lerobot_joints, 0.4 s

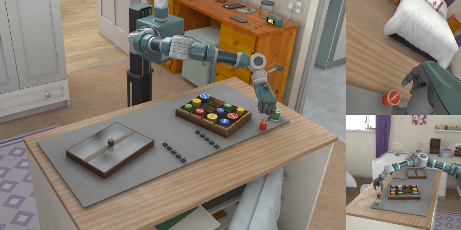R joints 106 15 -114 54 -101 69 -109, 759 -103 1035, -1 0 -100, 89 -46 0, 28, tips 15 17 124, 15 76 125, 6 44 74, -10 41 66, -21 39 59. Torso joints 678. Base. Camera 1402 -1500 1913, -54 66 -52, 75 66 4
{"j1.pos": 105.8, "j2.pos": 14.6, "j3.pos": -114.1, "j4.pos": 54.0, "j5.pos": -100.9, "j6.pos": 68.6, "j7.pos": -109.1, "grip.pos": 29, "thumb_x.pos": 15.0, "thumb_y.pos": 17.4, "thumb_z.pos": 124.2, "index_x.pos": 15.0, "index_y.pos": 76.5, "index_z.pos": 125.3, "middle_x.pos": 6.5, "middle_y.pos": 43.8, "middle_z.pos": 73.9, "ring_x.pos": -10.0, "ring_y.pos": 40.7, "ring_z.pos": 65.5, "little_x.pos": -21.1, "little_y.pos": 39.5, "little_z.pos": 59.2, "t1.pos": 677.6, "forward.pos": 0.0, "left.pos": 0.0, "turn_left.pos": 0.0}

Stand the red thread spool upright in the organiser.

{"j1.pos": 104.6, "j2.pos": 15.0, "j3.pos": -115.0, "j4.pos": 55.7, "j5.pos": -102.6, "j6.pos": 66.9, "j7.pos": -106.4, "grip.pos": 20, "thumb_x.pos": 16.0, "thumb_y.pos": 24.4, "thumb_z.pos": 123.2, "index_x.pos": 16.0, "index_y.pos": 69.5, "index_z.pos": 124.3, "middle_x.pos": 6.5, "middle_y.pos": 43.8, "middle_z.pos": 72.9, "ring_x.pos": -10.0, "ring_y.pos": 40.6, "ring_z.pos": 65.0, "little_x.pos": -21.1, "little_y.pos": 39.5, "little_z.pos": 58.2, "t1.pos": 677.6, "forward.pos": 0.0, "left.pos": 0.0, "turn_left.pos": 0.0}
